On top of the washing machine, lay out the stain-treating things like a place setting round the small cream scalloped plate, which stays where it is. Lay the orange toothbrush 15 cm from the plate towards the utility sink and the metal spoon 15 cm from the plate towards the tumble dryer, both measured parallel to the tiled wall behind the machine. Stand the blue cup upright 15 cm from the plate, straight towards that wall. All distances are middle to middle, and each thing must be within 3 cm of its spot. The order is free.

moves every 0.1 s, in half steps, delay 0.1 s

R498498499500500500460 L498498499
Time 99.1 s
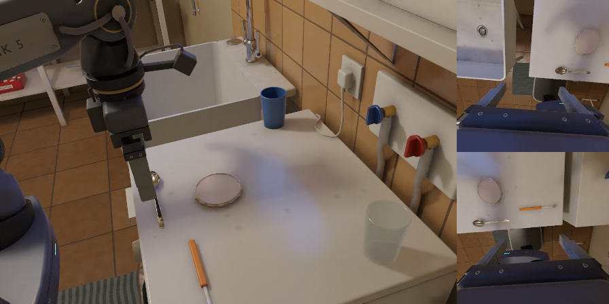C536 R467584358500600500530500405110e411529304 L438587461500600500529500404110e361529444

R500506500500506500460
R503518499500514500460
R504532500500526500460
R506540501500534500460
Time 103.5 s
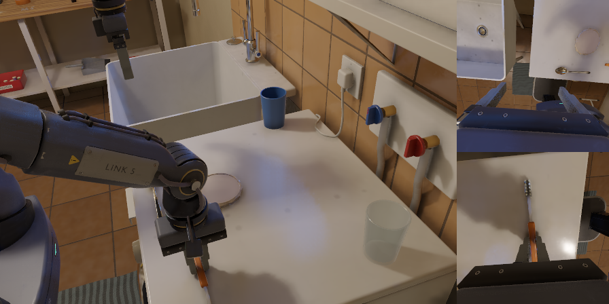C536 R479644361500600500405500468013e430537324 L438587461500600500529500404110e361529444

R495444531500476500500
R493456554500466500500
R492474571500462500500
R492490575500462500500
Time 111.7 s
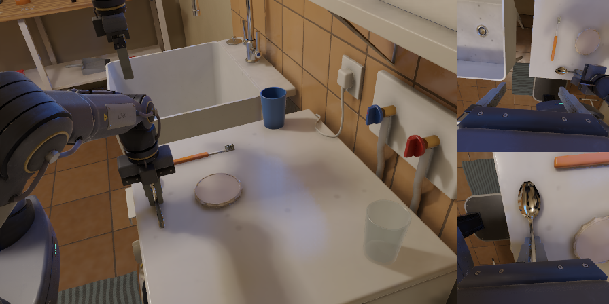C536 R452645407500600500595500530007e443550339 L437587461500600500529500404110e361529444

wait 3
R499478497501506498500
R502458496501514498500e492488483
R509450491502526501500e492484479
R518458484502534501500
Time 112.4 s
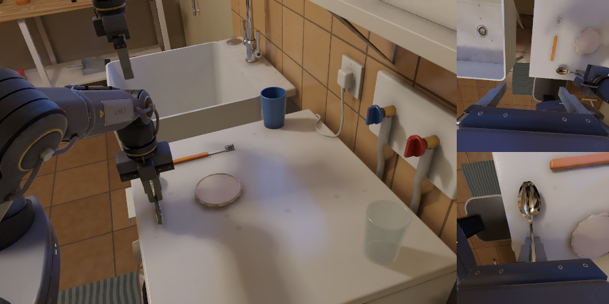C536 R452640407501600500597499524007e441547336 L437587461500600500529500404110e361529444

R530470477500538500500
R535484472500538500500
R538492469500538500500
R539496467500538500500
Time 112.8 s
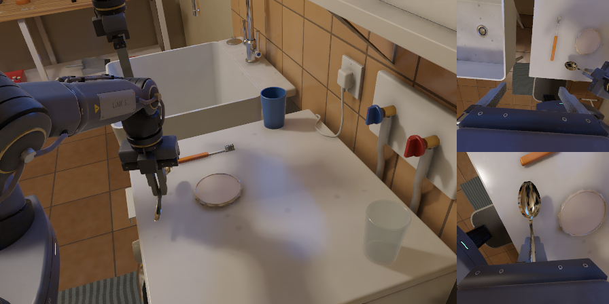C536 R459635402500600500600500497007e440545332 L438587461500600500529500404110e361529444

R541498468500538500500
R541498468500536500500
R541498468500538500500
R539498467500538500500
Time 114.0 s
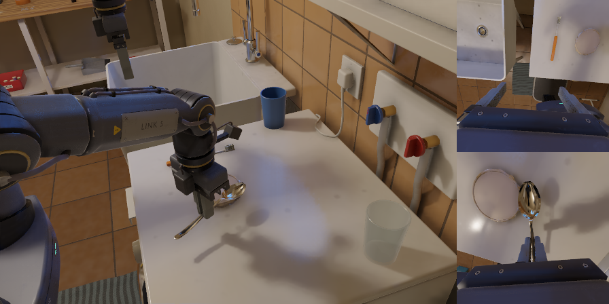C536 R485635383500600500565500424007e441545325 L438587461500600500529500404110e361529444

R537510471500538500500
R535518472501538498500
R524530480501536498500
R515540487500532500500
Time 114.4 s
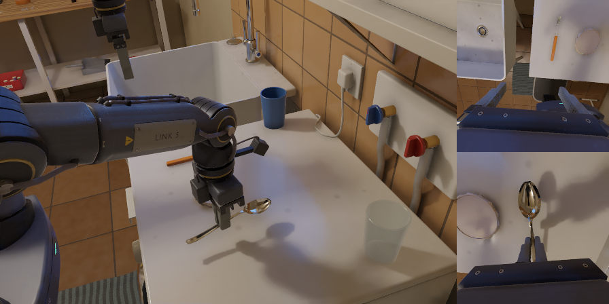C536 R493637377500600500542500409007e444547325 L438587461500600500529500404110e361529444

R505538494500520500500
R501528498500508500500
R498514499
hold
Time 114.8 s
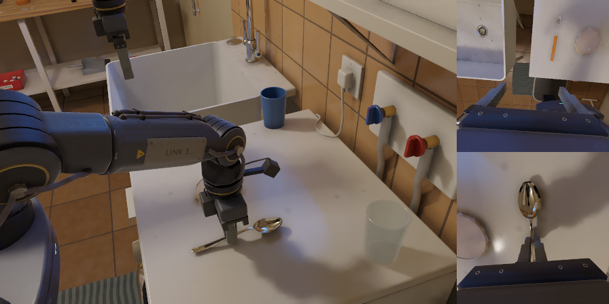C536 R494645377500600500530500405007e446549327 L438587461500600500529500404110e361529444

hold
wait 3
R497498501
hold
hold
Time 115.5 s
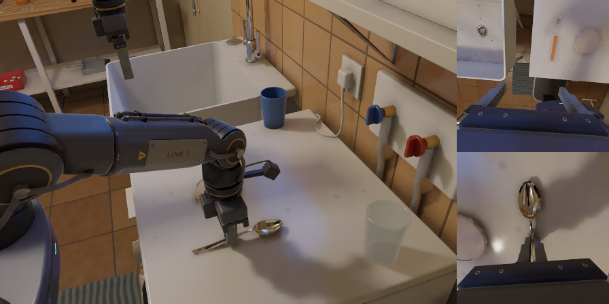C536 R494645377500600500530500405007e446549327 L438587461500600500529500404110e361529444

hold
R498500499500502500528 L525510503503500493500
L555522510505498485500
L583532516508498477500
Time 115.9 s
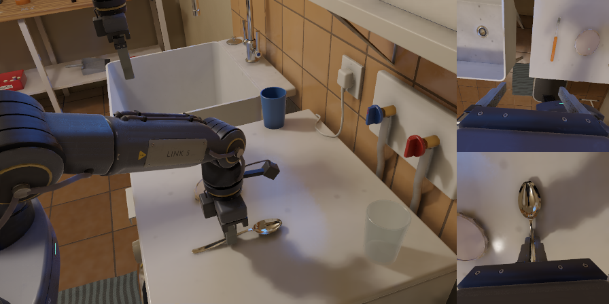C536 R494645377500600500529500404008e446549327 L441588461503600501530500404110e363529445

R499494497 L598538521511498470500
R497470497 L606540522513496466500
R493442497e483484484 L608540523511496466500
R481422489 L608538523510498467500
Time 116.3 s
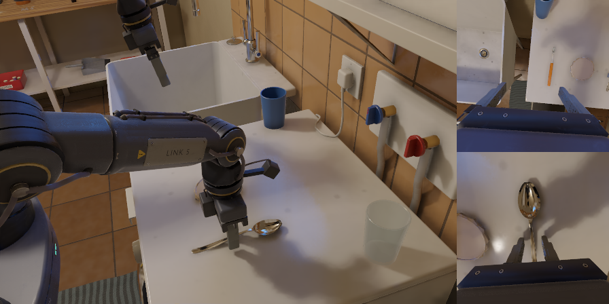C536 R494641377500600500529500404035e444547326 L462597466523597509532501405110e373532446

R466414478 L610538524511498466500
R447420467 L606538522511496466500
R433428459 L606538522511496466500
R427436453 L608538523513496466500
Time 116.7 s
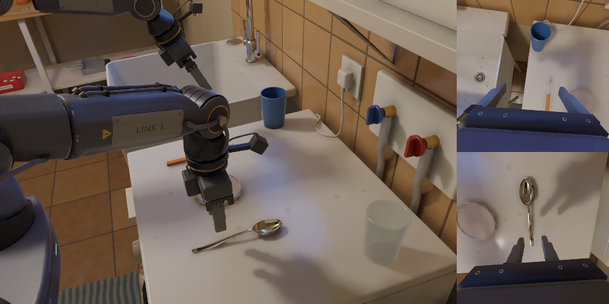C536 R485625371500600500529500404035e432538316 L485605471544588517534501406110e385536448

R427444453 L606536524513498466500
R435452459 L607542525511498466500
R450466471 L600542526511496466500
R473482483 L581540524511498472500
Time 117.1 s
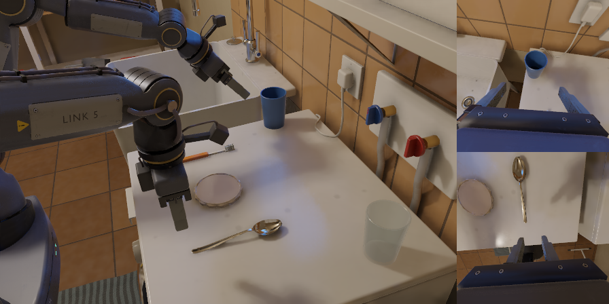C536 R472614363500600500529500404035e419531307 L507614476563574525536500407110e400544447

L556532517507498479500
L528518511
L508504501502500495500
hold
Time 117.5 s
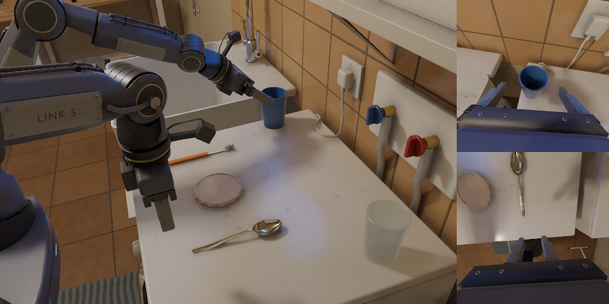C536 R470612361500600500529500404035e418531306 L518620480571565528538500407110e407549445

hold
hold
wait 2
L496496500
hold
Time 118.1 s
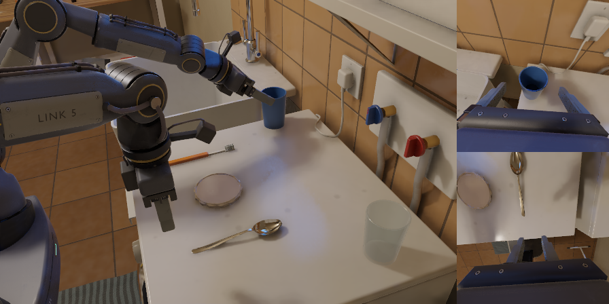C536 R470612361500600500529500404035e419531306 L518620480571564529537500407110e407549445

hold
hold
L517516506
L536534512
L548548515
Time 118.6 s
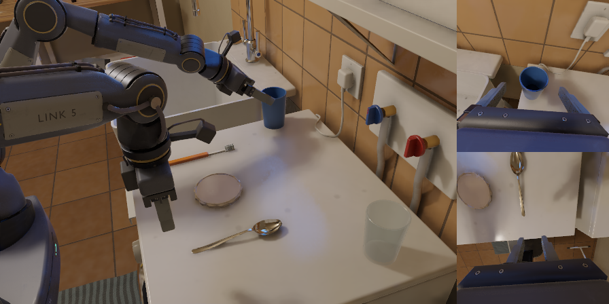C536 R470612361500600500529500404035e419531306 L520622480571564529537500407110e410553446

L545544516500500500460
R496498498 L534532513500500500460
L520520509501500498460
L509508504
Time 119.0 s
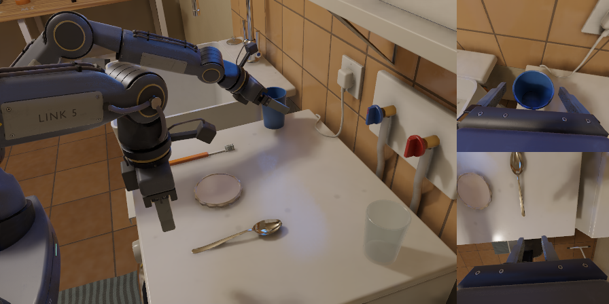C536 R470612361500600500529500404035e418531306 L529631484571565529538500407106e417562449

L502502501500500500467
hold
hold
hold
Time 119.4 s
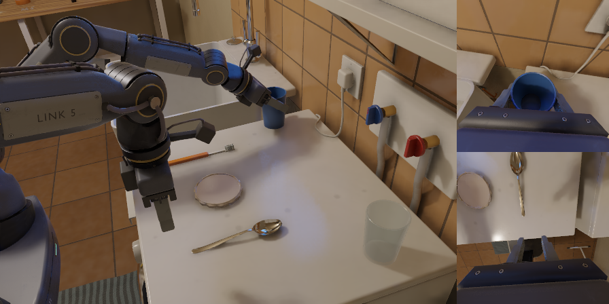C536 R470612361500600500529500404035e418531306 L529631484571565529537500407069e418563449

hold
hold
L497474492500502500500
L498454479500504500500
L498456446501510498500
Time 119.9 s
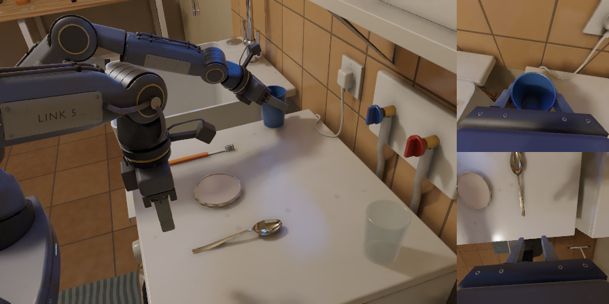C536 R470612361500600500529500404035e418531306 L529627483571565528536500407069e416561449

L495476414500514500500
L493490400500514500500
L493494396500514500500
L493500396500514500500
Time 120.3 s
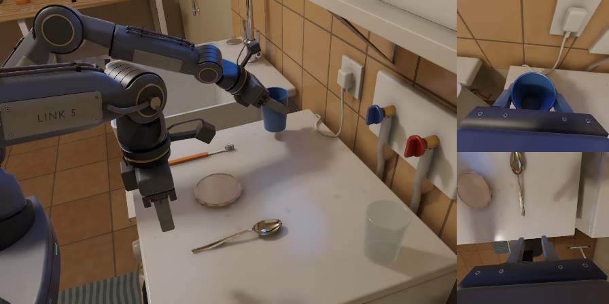C536 R470612361500600500529500404035e418531306 L529624464574564521527500404069e414554441

L493498396500516500500
L494498398500516500500
L493498396500516500500
L493500396500514500500
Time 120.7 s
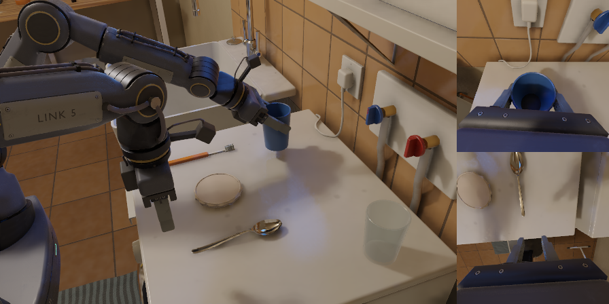C536 R470612361500600500529500404035e418531306 L528624442576564512516500401069e414550432

L492502402500514500500
L495518425500512500500
L496532452500510500500
L496532474
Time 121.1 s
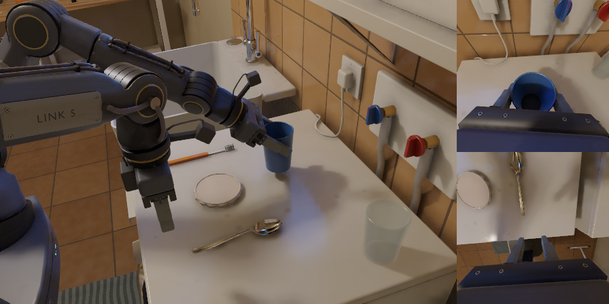C536 R470612361500600500529500404035e418531306 L527628426576564506507500400069e415549424

L497522492
L498512499
hold
L497498501
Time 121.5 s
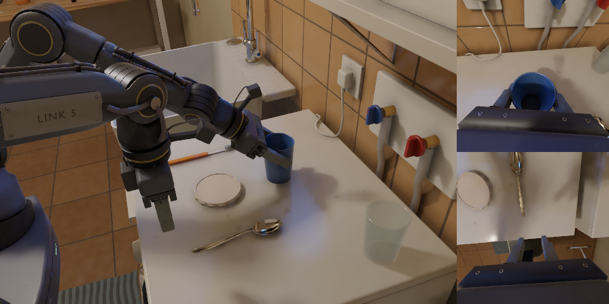C536 R470612361500600500529500404035e418531306 L527631424576564505506500400069e416550422

hold
hold
hold
L498498499500500500518
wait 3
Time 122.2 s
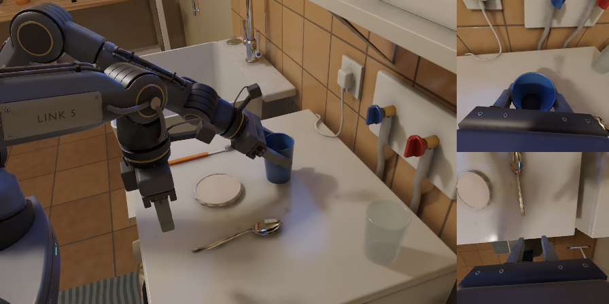C536 R470612361500600500529500404035e418531306 L527631424576564505506500400077e416550423

hold
hold
L487490500500500500513
L468474498
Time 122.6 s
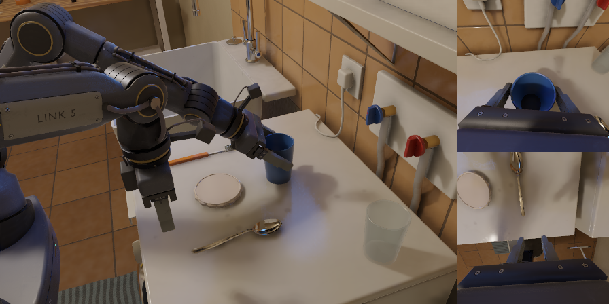C536 R470612361500600500529500404035e418531306 L527631424576564505506500400094e416549422

L448456498
L431444497
L423442500
L417442499
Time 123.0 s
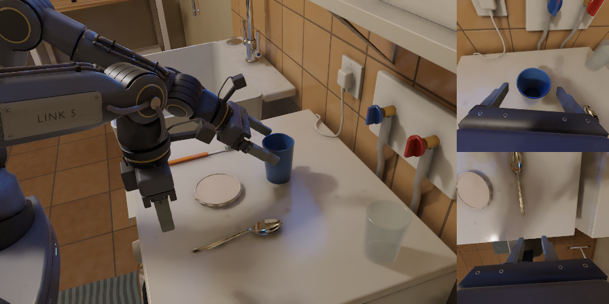C536 R470612361500600500529500404035e418531306 L516622424576564505506500400100e403539422

L415448503
L412450504
L418456507
L432466504
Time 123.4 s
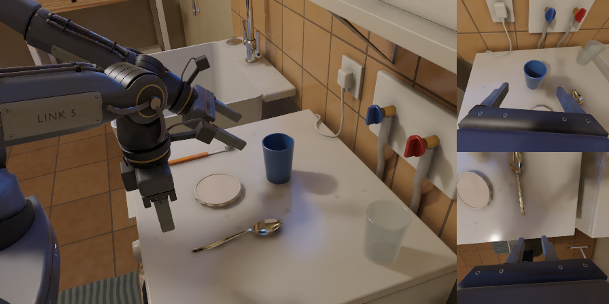C536 R470612361500600500529500404035e419531306 L498611424577564505506500400100e385529423

L456480504
L479490502
hold
hold
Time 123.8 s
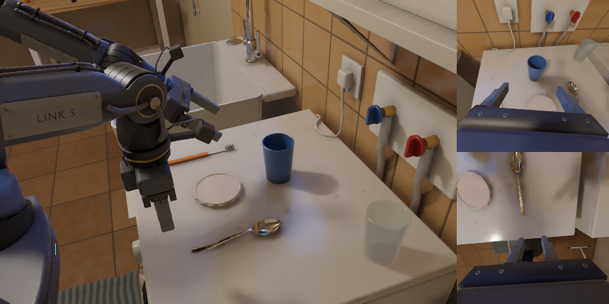C536 R470612361500600500529500404035e419531306 L491608425576564505506500400100e379528424

hold
hold
hold
hold
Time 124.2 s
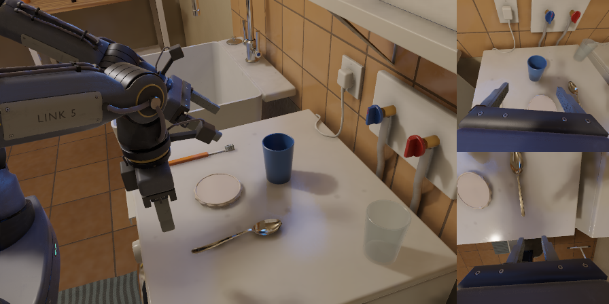C536 R470612361500600500529500404035e419531306 L491608425576564505506500400100e380528424

hold
hold
hold
hold
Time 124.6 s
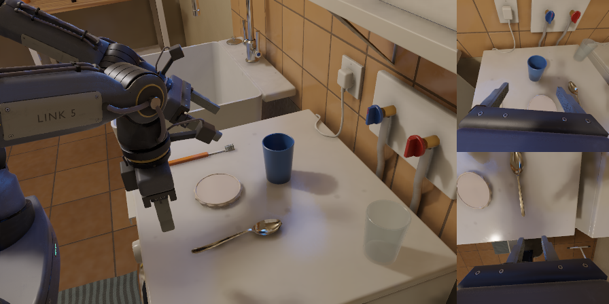C536 R470612361500600500529500404035e419531306 L491608425576564505506500400100e380528424

done
